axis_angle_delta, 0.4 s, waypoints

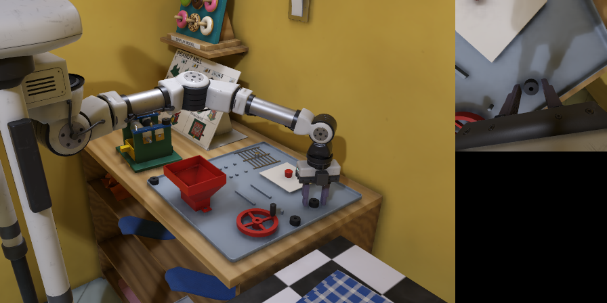R 793 -312 20, 0 0 -100, 81 -59 0, 42. Base. Camera -77 -887 693, 61 65 -46, 73 -68 1

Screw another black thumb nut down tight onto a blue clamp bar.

position: 0.0 0.0 0.0; rotation: -0.33 -0.36 -0.87 0.1; gripper: 0.2
base: 0.0 0.0 0.0
